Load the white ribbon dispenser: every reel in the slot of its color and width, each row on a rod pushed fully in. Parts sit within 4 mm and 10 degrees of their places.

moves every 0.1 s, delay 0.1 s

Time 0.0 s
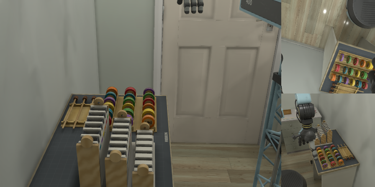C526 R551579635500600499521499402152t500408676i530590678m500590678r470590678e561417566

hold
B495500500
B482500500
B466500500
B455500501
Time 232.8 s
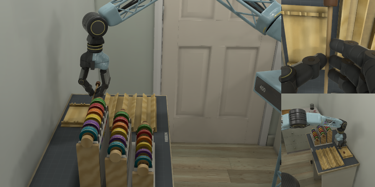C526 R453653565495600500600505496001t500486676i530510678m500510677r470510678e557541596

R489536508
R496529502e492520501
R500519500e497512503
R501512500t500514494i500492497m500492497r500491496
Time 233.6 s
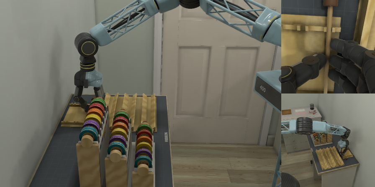C526 R447674570500600501600500496003t500485676i530511678m500511678r470511678e549556595

Rr500501500
Rt500497500i500503500m500503500r500503500
Rt500495500i500506500m500506500r500506500
Rr500505500
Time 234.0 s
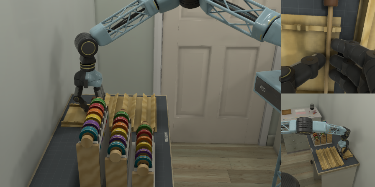C526 R447674570500600501600500496005t500484676i530513678m500513678r470513678e549556595

Rm500503500
Rt500499500i500501500
hold
R500499500
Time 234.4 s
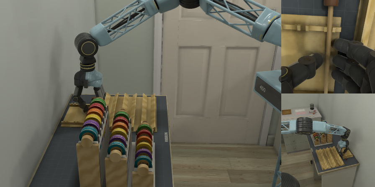C526 R447674570500600501600500496015t500479676i530518678m500518678r470518678e549556595

R500493500
R500486501
R501476508
R501470514
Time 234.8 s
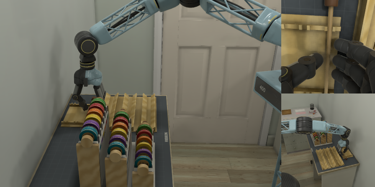C526 R447671570500600500600500496015t500479676i530518678m500518678r470518678e549554595

R501474515
R500484512
R500493507
hold
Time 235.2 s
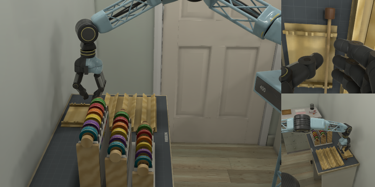C526 R447662575499600500600501496015t500479676i530518678m500518678r470518678e553549596

hold
hold
Rm500501500r500501500
Rt500490503i500510503m500511503r500515504
Rt500468508i500529506m500533507r500548506
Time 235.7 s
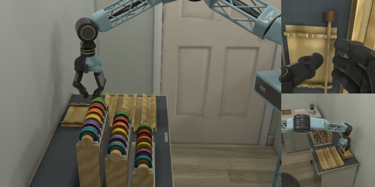C526 R447661576500600500600500496015t500479676i530518678m500518678r470518678e553549596

Rt500448505i500550505m500548505r500580494
Rt500442498i500552499m500553499r500585477
Rt500455493i500539495m500543493r500558475
Ri500527494
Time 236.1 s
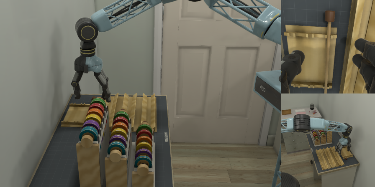C526 R447661576500600501600500496106t500435683i530564684m500564685r470593677e553549596

Rt500487495i500515496m500512496r500513490
Rt500493497r500506495
Rt500498499i500500499m500499500
R500500503499500499500t500503499i500495500m500495500
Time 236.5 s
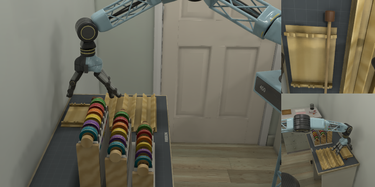C526 R447661576500600501600500496152t500409677i530590679m500590678r470624658e553549596

R500501507498500499500t500507500i500492500m500491500
R500501510497500499500t500510499i500491499m500490499
R501501511497500499500t500510499i500490499m500490499
R501500510497500498500t500509499i500490499m500490499
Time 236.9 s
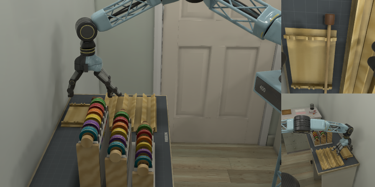C526 R447661579501600498600499496141t500416676i530581679m500580679r470624657e553551598

R500501510497500498500t500507500i500490500m500490500
R500501509497500499500t500507500i500490500m500490500e501511507
R500501510497501499500t500507500i500489500m500489500
R500500511497501499500t500508500i500489500m500489500
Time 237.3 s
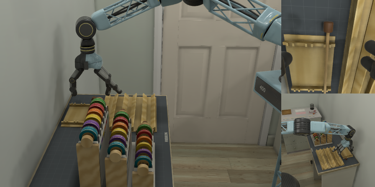C526 R447661583503600493600496496119t500425676i530569678m500568678r470625657e554555600

R500501511498500498500t500508499i500489500m500489500
R501501510498500498500t500508499i500488500m500489500
R500501510497500499500t500509500i500488500m500488500
R500501510497500499500t500509500i500488500m500488500e503514508
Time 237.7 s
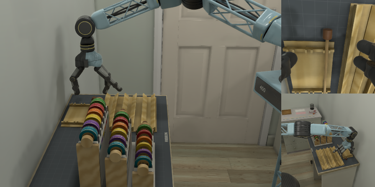C526 R447662587506599490600494495096t500434676i530555678m500554678r470625657e554558602

R500501510497500499500t500510500i500489500m500488500e502519510
R500504509498500498500t500510500i500489500m500488500e501523509
R500505508498500499500t500510500i500488500m500488500e502522509
R501507506t500510500i500488500m500488500e502518508
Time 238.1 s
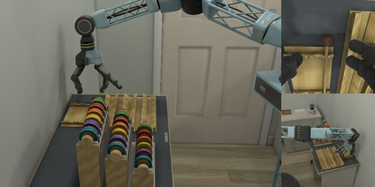C526 R447662591507599486600492496075t500443676i530543678m500542678r470625657e554566605

R501507505t500511500i500488500m500489500e502513506
R500508501t500512500i500495500m500496500
R500508499t500512500i500495500m500496500
R500505500t500512500
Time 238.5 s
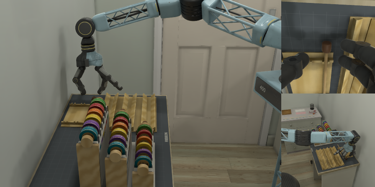C526 R447665593508598484600492496048t500456676i530528678m500528678r470625657e555572608

R500501500t500512500i500498500
Rt500502500i500497500m500497500r500499501
Rt500507498i500492498m500492498r500496504
Rt500502500i500500501m500501500r500500499
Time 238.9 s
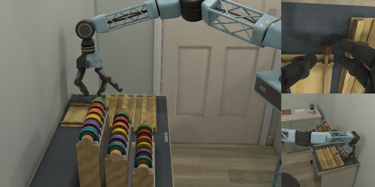C526 R447667593508598484600492496033t500468676i530525678m500525678r470624657e555572608

Rt500502500i500501500m500501500r500501499
R500500500t500499501i500504501m500504501
R500504500t500500501i500501500m500501500
R500509500t500502500i500501500m500501500r500504496
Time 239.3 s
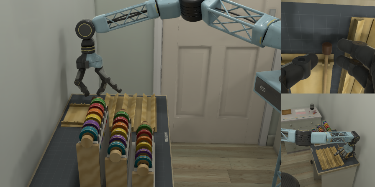C526 R447667593508598484600492496030t500470675i530524678m500524677r470621660e555572608

R500512500i500501500r500503497
R500513499r500503497
R500513499
R500511500t500501500i500498500m500499500r500503498e500510502
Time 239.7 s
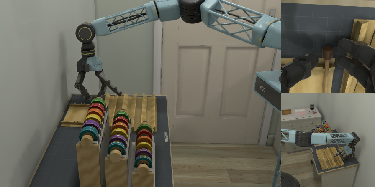C526 R447670593508598484600492496030t500471676i530525678m500525678r470622659e554574608

R499506501t500505500i500495500m500496500
R499502501
Rt500505500i500495500m500496500
Rt500505500i500495500m500496500
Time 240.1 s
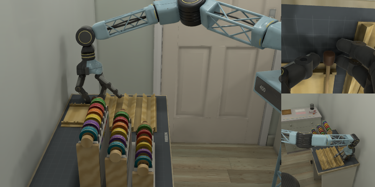C526 R447674593508598484600492496024t500475676i530522678m500522678r470624657e554577608

R500500500t500505500i500495500m500496500
Rt500505500i500495500m500501500
Rt500501500i500495500
Rt500499500i500495500m500501500
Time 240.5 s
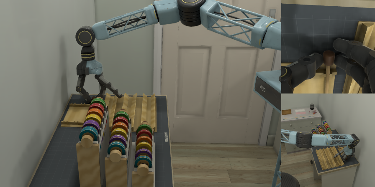C526 R447674593508598484600492496018t500479676i530517678m500520678r470624657e554577608

Ri500495500
Ri500495500
Ri500495500
Rt500508498i500495498m500494499r500498502
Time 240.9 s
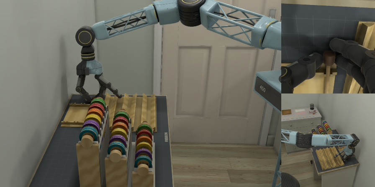C526 R447674593508598484600492496020t500479676i530511678m500522678r470625657e554577608

Rt500502500i500499500m500499500r500501500
hold
Rt500507497i500495498m500493497r500497503
Rt500515494i500488495m500486495r500494505
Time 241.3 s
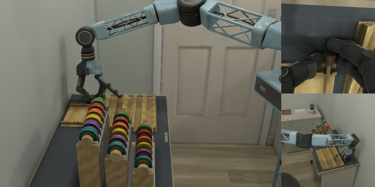C526 R447674593508598484600492496018t500480676i530507678m500522678r470625657e554577608

R500499500t500519491i500485493m500483494r500491507
R500494500t500517492m500483494r500491507
R501487500t500517492i500494497m500481493r500494505
R502480499t500515493r500497502
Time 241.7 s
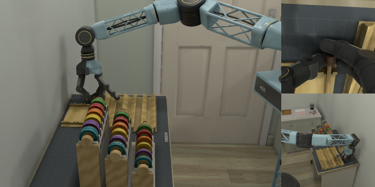C526 R446674593508598484600492496014t500484674i530494672m500522678r470612667e554577608

R504476499t500515494i500499500m500479492e505489503
R510470497499500499500r500499501
R517466496r500497502
R521461495499500500500
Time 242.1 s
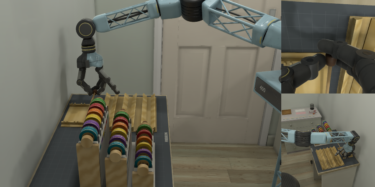C526 R448666593508599485600492496014t500485674i530492671m500522678r470609670e556571609

R523461494
R523462494e524474510
R523462494
R522463493498500499500
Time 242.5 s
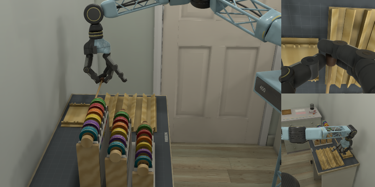C526 R458648590507598484600492496014t500485674i530492671m500522678r470606671e566559613

R520465491i500499500m500477492
R513477489
R506489487
R501497491
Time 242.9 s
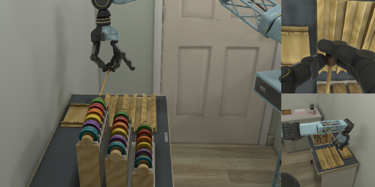C526 R466634587507598483600492496014t500485674i530491671m500523679r470606671e574549615

hold
hold
hold
R499501494
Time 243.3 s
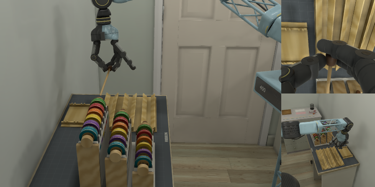C526 R466633585508598482600491496014t500485674i530491671m500523679r470606671e574548614

R499500488e498501499
R498500482500499500500t500514494m500476491e496501497
R498500480500498500500e495500496
R498501481
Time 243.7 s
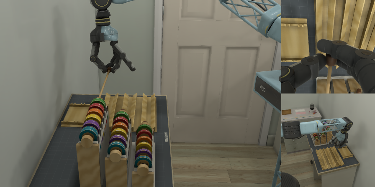C526 R466634580508598482600491497014t500485674i530491671m500523679r470606671e573548613

R499500484
R500500489
R499499491
hold
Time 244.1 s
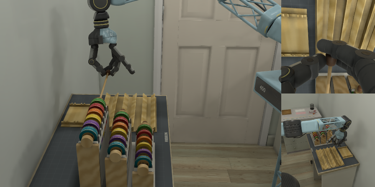C526 R465634574509598483600491498014t500485674i530491671m500522679r470606671e571547612

R500500498
hold
hold
R500500499
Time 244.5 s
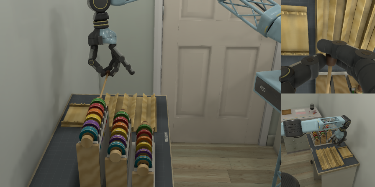C526 R465634572508598482600491498014t500485674i530491671m500522679r470606671e570547611

R500500497
R500500496
R499500495t500514495m500475490
R500500494
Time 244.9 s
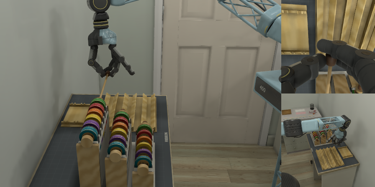C526 R465634571508598482600491498014t500485674i530491671m500522679r470606671e570547611

R500499492
R500499490
R499500488
R499500486
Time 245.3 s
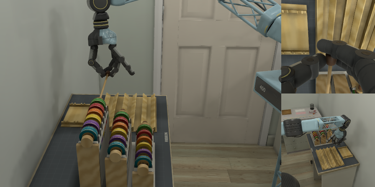C526 R465634571508598483600491497014t500485675i530491671m500522679r470606671e570546611

R499500486
R500500490t500514494i500499500m500475490
R500500490
R500500488
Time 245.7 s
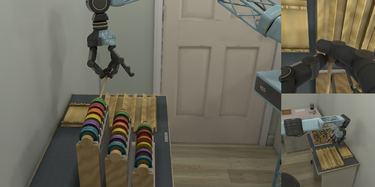C526 R465634568508598483600491498011t500486675i530489670m500521678r470606671e569546610

R500500488
R501500489m500475489
R500499489
R500499489
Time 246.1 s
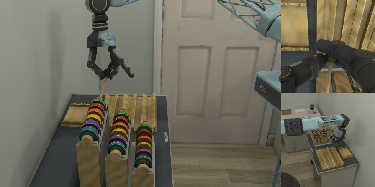C526 R465634566508598483600491497011t500486675i530489670m500521678r470606671e568546609

R500500490
hold
hold
hold
R500500487
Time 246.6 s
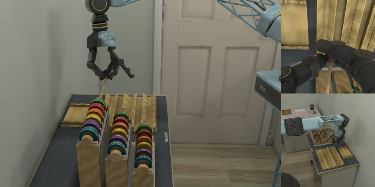C526 R465634565508598483600491498011t500486675i530489670m500521678r470606671e568545609

R499500479e495501496
R499499473e493500494
R499499470e492498492
R499499468e491497491
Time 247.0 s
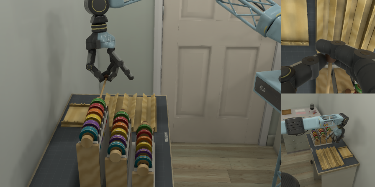C526 R464634560508598483600491497011t500486675i530489670m500521678r470606671e567546608

R499500468i500502502e491497491
R499500468e491498491
R500499468e491498490
R500499468e491498490
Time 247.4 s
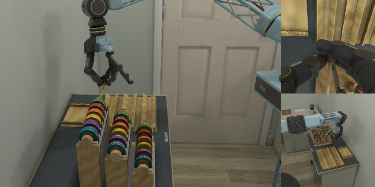C526 R464634549508598483600491497011t500486675i530489670m500521678r470606671e564544604

R499499468e491498490
R499499468e490498489
R499500468e490498489
R499500471e491499490
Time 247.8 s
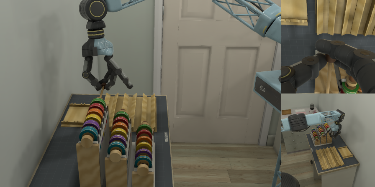C526 R464634539509598483600491497011t500486675i530488670m500521678r470606671e560543601

R500500475e492499492
R500500483e495500495
Re498499497
R501500492
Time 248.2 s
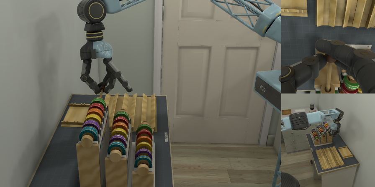C526 R463634533508598483600491498011t500486675i530488670m500521678r470606671e558543598

hold
Rm500474488
R500500489
R501500484
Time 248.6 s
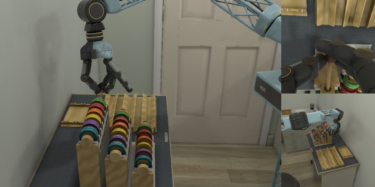C526 R463634532508598483600491498011t500486675i530488670m500520678r470606671e558542597

R501500479
R500500478
R500500477e492502493
R500500476e492502493
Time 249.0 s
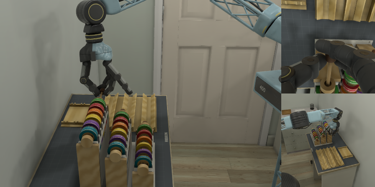C526 R463634528509598483600491497011t500486675i530488670m500520678r470606671e556542595

R500500475e492501491
R500500475e492500490
R500501476e492501491
R500500477
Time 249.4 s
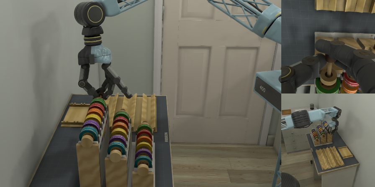C526 R463634520509598483600491497011t500486675i530488670m500520678r470606671e553542592

R500500480
R500500483
hold
Ri500504502m500474488
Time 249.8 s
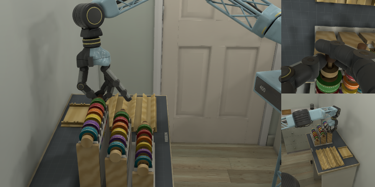C526 R463634515509598483600491498011t500486675i530488670m500520678r470606671e551542590

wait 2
R502500496t500507497i500502501m500486495
R503500499t500499500i500500501m500499500
R504501499i500501500m500501500
R504501499
